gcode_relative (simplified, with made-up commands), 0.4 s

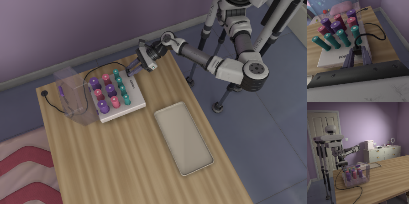R 733 -139 75, 82 -27 -50, -33 -94 -2, 23. Base. Camera 1021 330 959, -27 -29 -92, -73 68 0

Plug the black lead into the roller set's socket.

G91 G1 X1.9 Y-1.1 Z-6.9 A0.0 B0.0 C0.0 S0.3
